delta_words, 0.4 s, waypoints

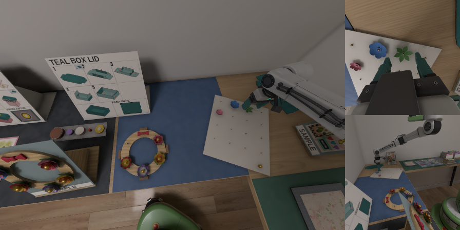R 415 530 291, 0 100 0, 100 0 7, 67. Base. Head 29 66. Camera 575, 0 91 41, 100 0 0

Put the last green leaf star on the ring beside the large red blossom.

R right 3 down 24 away 2 tipaway 0 B500500500
